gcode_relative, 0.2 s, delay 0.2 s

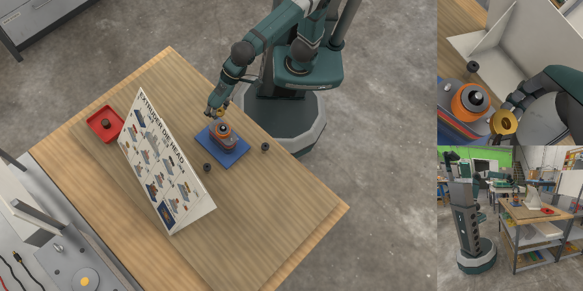R 448 -352 980, 2 2 -100, 69 -72 0, 31, tips 15 22 124, 22 68 125, 4 68 125. Base. Camera 1072 -354 2137, -39 0 -92, -3 100 1

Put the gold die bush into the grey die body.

G91 G1 X12.7 Y3.3 Z-2.7 A-0.1 B-0.4 C1.2 S15.9
